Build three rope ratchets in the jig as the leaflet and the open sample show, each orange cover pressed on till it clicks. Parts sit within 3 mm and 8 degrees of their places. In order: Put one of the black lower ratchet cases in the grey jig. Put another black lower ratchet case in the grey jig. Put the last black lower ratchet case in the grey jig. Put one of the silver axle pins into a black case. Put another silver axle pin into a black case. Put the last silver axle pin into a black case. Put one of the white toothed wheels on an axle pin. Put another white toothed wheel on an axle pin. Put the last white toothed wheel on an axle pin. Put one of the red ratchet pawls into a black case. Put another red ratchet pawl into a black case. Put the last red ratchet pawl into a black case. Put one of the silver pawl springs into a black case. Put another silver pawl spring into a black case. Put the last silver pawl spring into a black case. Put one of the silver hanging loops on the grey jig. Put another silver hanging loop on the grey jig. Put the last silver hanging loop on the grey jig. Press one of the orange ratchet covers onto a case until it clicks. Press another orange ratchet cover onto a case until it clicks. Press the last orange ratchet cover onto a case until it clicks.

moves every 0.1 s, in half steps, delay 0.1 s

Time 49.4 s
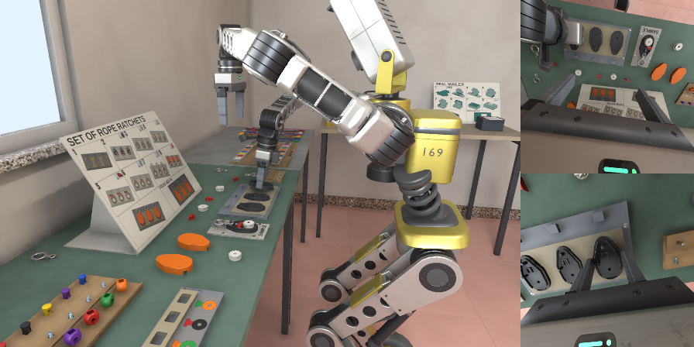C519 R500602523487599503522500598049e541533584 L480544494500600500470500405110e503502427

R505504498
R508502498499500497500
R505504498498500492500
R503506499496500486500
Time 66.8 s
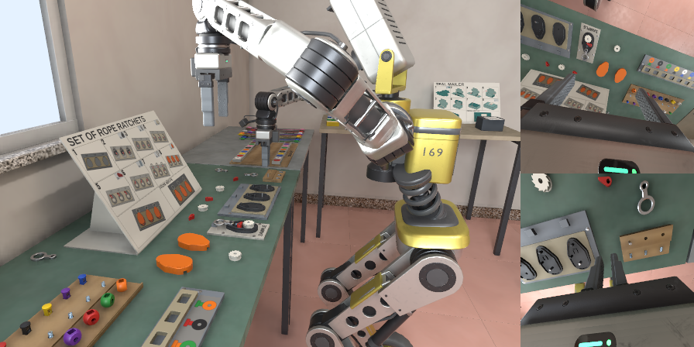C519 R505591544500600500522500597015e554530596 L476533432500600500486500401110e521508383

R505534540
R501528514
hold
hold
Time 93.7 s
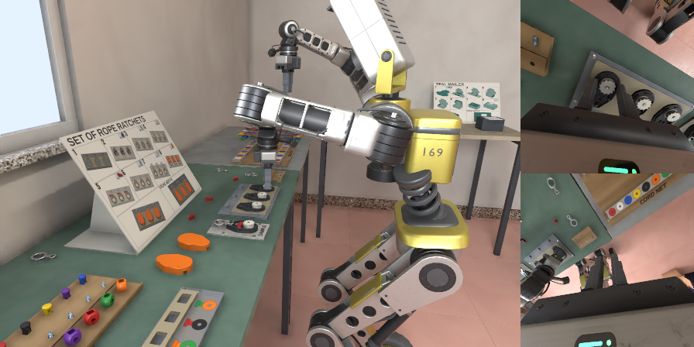C519 R526533589500600500555500584015e590507603 L505603522500600500502500400040e496527454

hold
L500494500
L500482500
L494466499
L479450493500502500500
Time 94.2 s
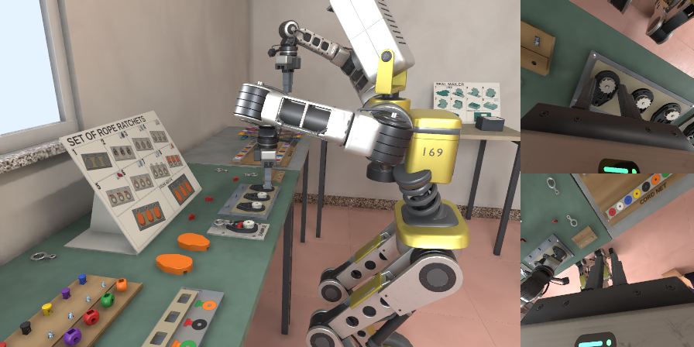C519 R526533589500600500555500584015e590507603 L505601522500600500503500400040e496527453

L453448485500506500500
L419460473500510500500
L394474464500512500500e491500463
L383488460500512500500e492506466
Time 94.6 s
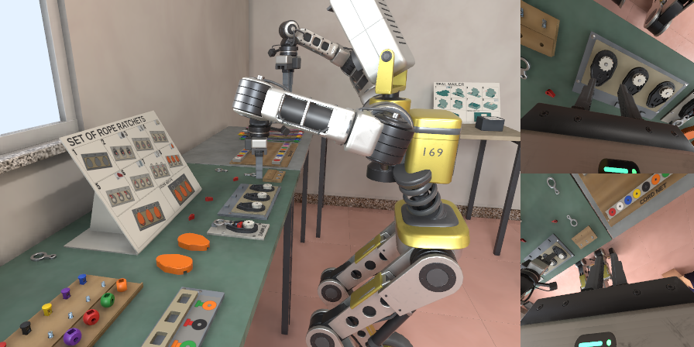C519 R526533589500600500555500584015e590507603 L496591519500600500498500400040e495524448

L384498461500514500500
L390508464500514500500
L399518464500512500500
L412532469500510500500
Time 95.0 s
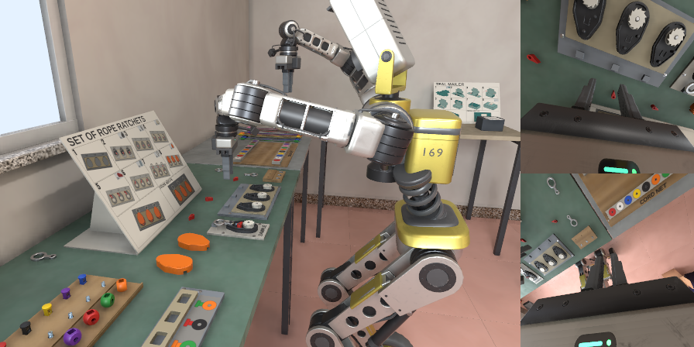C519 R526533589500600500555500584015e590507603 L471590511500600500489500401040e493527442

L430542477499508502500
L461542488499506502500
L486534497
L497518501
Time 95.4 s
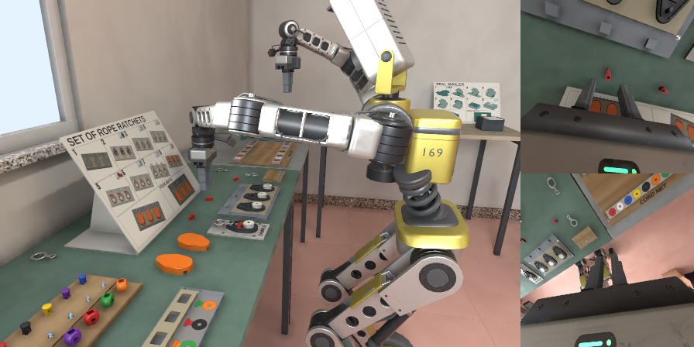C519 R526533589500600500555500584015e590507602 L457598505501600500483500401040e492534444

L500506500
hold
hold
L500498500500500500478
hold
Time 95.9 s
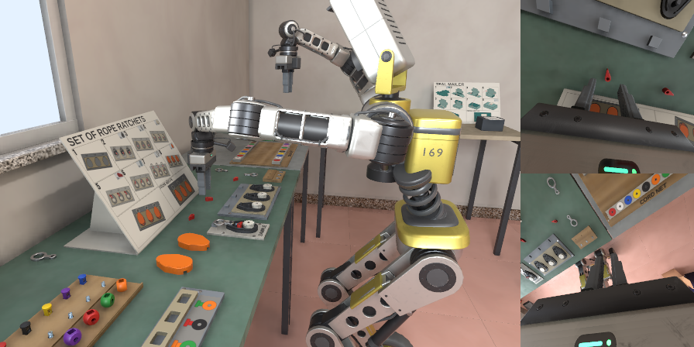C519 R526533589500600500555500584015e590507603 L457601505500600500483500402040e492535444

hold
hold
hold
hold
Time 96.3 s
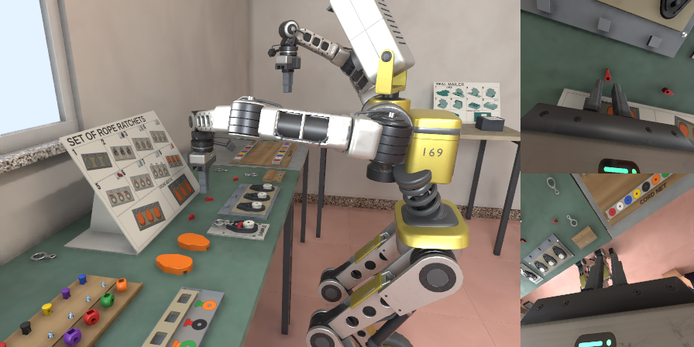C519 R526533589500600500555500584015e590507603 L457600505500600500483500402018e492535444

L500506500
L500520500
L500530500
L500526500
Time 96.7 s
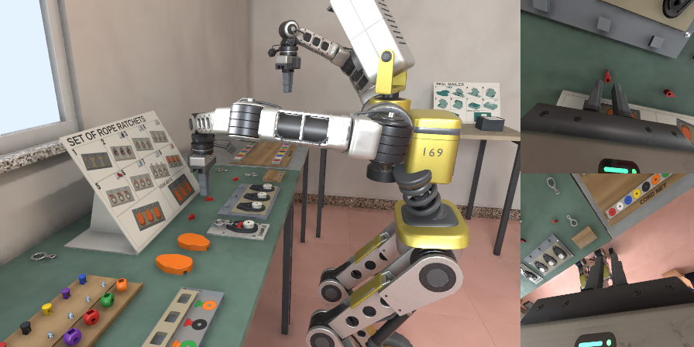C519 R526533589500600500555500584015e590507603 L457603505500600500483500402018e492536444

L500518500
L500512500
L500508500
hold
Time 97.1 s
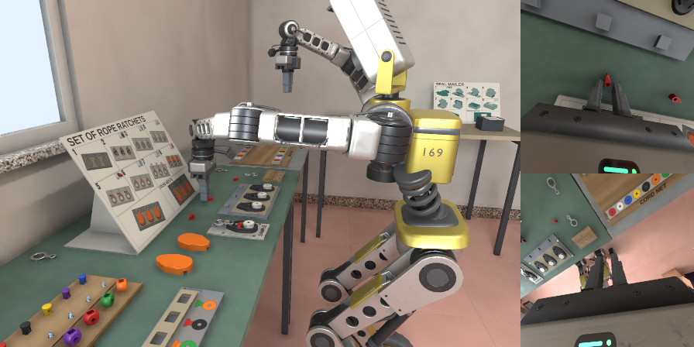C519 R526533589500600500555500584015e590507603 L456607505500600500483500402018e492538444

hold
hold
L500500500500500500482
hold
hold
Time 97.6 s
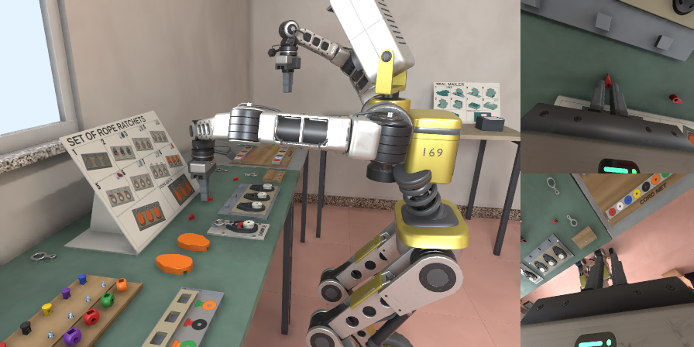C519 R526533589500600500555500584015e590507603 L457607505500600500483500402011e492538444

hold
L500494500
L500480500
L504462500500498500500
L513444498500492500500
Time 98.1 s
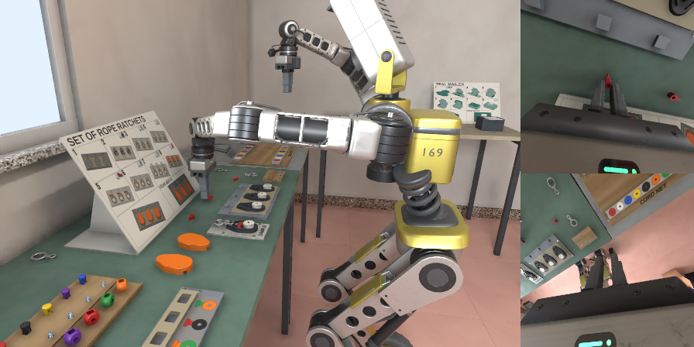C519 R526533589500600500555500584015e590507603 L457604505500600500483500402011e492537444

L532436495500476500500
L569442488500448500500e504444461
L600460485500424500500
L615482482500414500500
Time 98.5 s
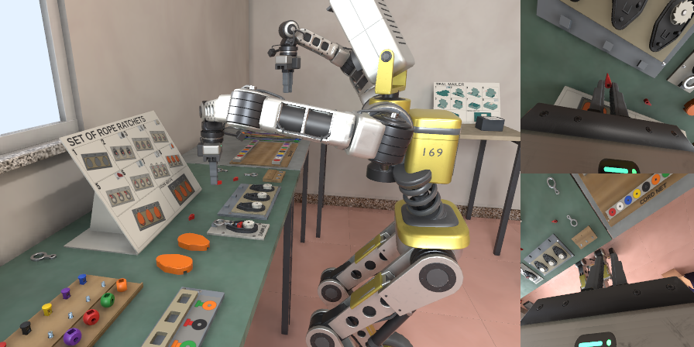C519 R526533589500600500555500584015e590507603 L467592504499600500509500400011e493528439

L615502482501414498500
L605520483499420497500
L583530487499436497500
L548536492501462498500e500500500
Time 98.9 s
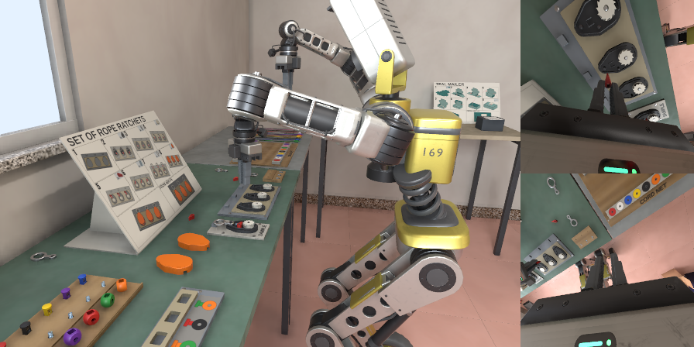C519 R526532589500600500555500584015e590507603 L490593500500600500563500423011e494521431

L520532497501484498500e499502502
L504518500
L502506501
hold
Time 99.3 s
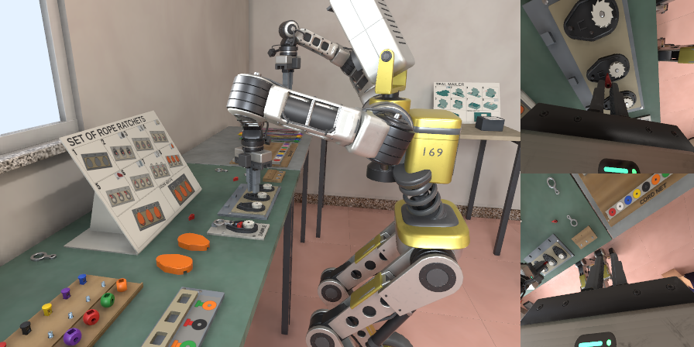C519 R526533589500600500555500584015e590507603 L494598500500600500572500431011e494521431

L500500500
L500502500500496500500
L501504498500484500500
L501508498500478500500
L501508498
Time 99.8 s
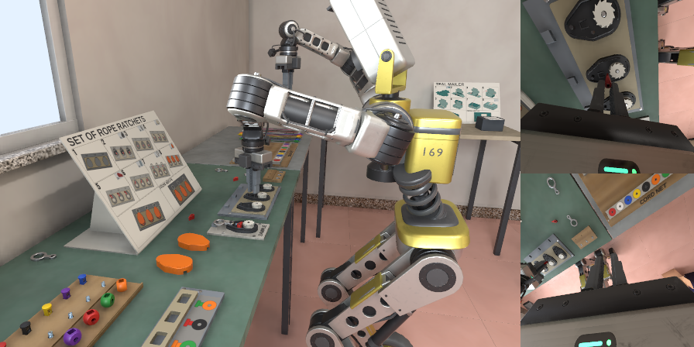C519 R526533589500600500555500584015e590507603 L494599500501600500575500434011e494521431

L500512500500500500500
L500514500499510502500
L500514500500516500500
L500512500500514500500
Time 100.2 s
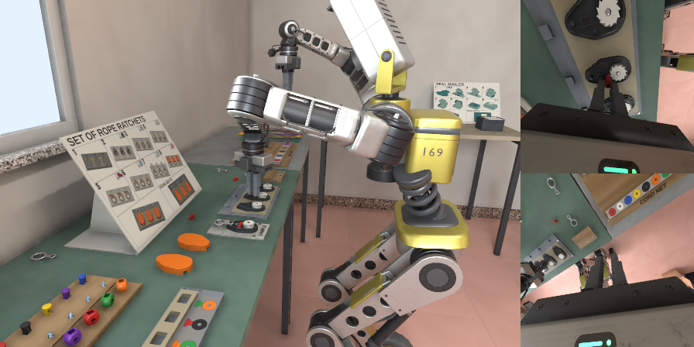C519 R526533589500600500555500584015e590507603 L494601499500600500577500436011e494522431

L499508502500508500500
hold
L500502500
hold
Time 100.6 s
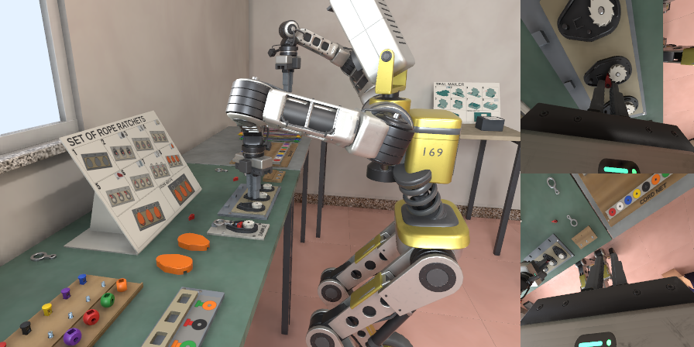C519 R526532589500600500555500584015e590507603 L494603500500600500573500431011e493523432

hold
L500502500500500500510
L500502500500500500507
hold
hold
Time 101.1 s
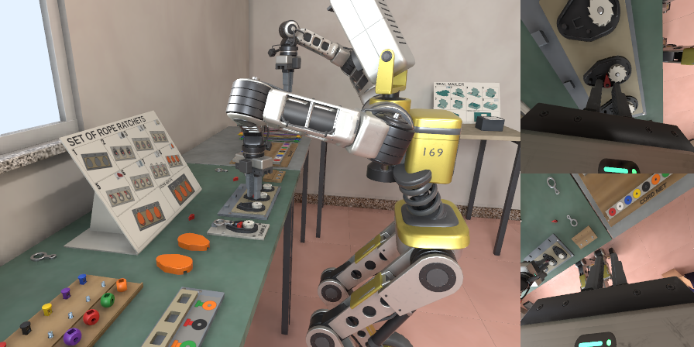C519 R526533589500600500555500584015e590507603 L494603499500600500573500431018e493523432

L500496500
L500482500
L495466497
L484452491
